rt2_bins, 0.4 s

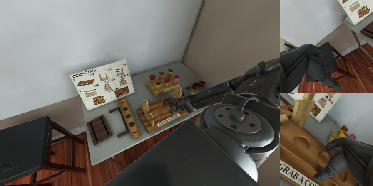R 319 -423 125, 1 3 -100, 99 -14 0, 73, tips 12 -4 104, 20 82 105, 5 82 105, -9 36 48, -18 35 43. L 377 348 263, 0 0 -100, -100 0 0, 81, tips 13 10 103, 18 -89 104, 3 -89 105, -11 -90 102, -24 -88 86. Base. Head -34 52. Camera 114 -43 775, 51 -35 -78, -57 -82 0

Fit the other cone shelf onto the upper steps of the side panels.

0 128 129 144 128 128 127 16 128 128 128 128 128 128 128 128 128 128 126 132 128 127 131 128 128 128 128 128 128 0 128 128 128 128 128 128 128 128 128 128 128 128 128 128 128 128 128 128 128 128
